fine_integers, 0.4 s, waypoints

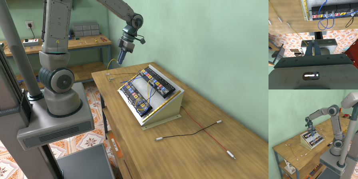R 382 87 227, -39 1 -92, 2 -100 -2, 7. Base. Camera 124 -675 564, 35 76 -55, 91 -41 1
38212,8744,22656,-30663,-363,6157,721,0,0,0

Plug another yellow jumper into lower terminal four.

38795,-3052,17014,-30720,-374,6149,0,-3,0,1
